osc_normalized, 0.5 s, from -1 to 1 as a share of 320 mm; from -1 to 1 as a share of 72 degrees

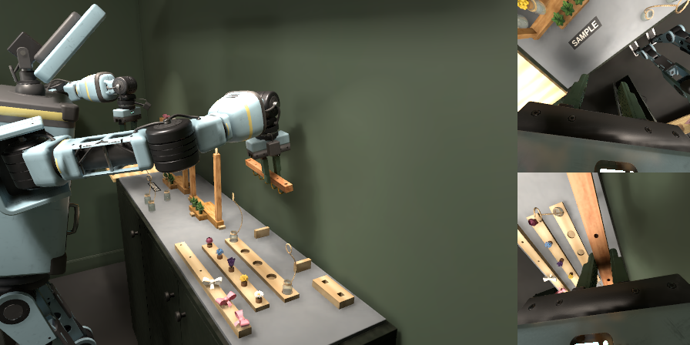R 593 -337 243, 15 -2 -99, 98 -10 16, 21. L 348 362 236, -1 -1 -100, -76 -65 2, 51. Base. Camera 45 -1235 602, 46 83 -31, 87 -49 1

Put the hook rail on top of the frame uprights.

[-0.105, 0.203, 0.345, -0.001, 0.003, 0.139, 1.00, 0.000, 0.000, 0.000, 0.000, 0.000, 0.000, 0.08, 0.000, 0.000, 0.000]
